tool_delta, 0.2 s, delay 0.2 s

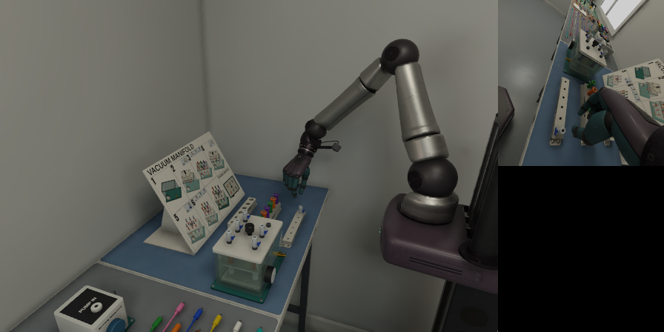R 168 539 1024, 0 100 0, -68 0 -73, 11, tips 15 28 124, 15 65 126, 6 43 74, -10 40 66, -22 39 60. Base. Camera 643, 0 39 92, 100 1 0

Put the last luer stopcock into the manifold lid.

R501482557500500498501t500499500i500500500m500500500r500501499l500500500 B500500500
